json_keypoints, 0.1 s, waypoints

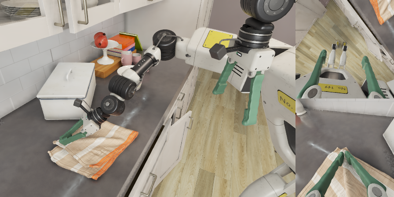R 847 -333 45, 81 -1 -59, -1 -100 1, 2. L 357 -57 357, -4 -1 -100, 0 -100 1, 124. Camera 694 306 643, -23 -81 -55, -97 24 6
{"right": {"points": [750.5, -331.8, 116.2, 847.3, -321.9, 45.1, 847.2, -343.9, 45.2]}, "left": {"points": [361.2, -56.7, 476.7, 356.6, -129.3, 357.2, 356.7, 14.7, 356.4]}}

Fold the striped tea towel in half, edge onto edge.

{"right": {"points": [750.3, -332.6, 116.6, 847.3, -320.6, 45.9, 847.1, -345.7, 45.9]}, "left": {"points": [361.4, -57.4, 476.6, 356.7, -130.0, 357.1, 356.9, 14.0, 356.3]}}
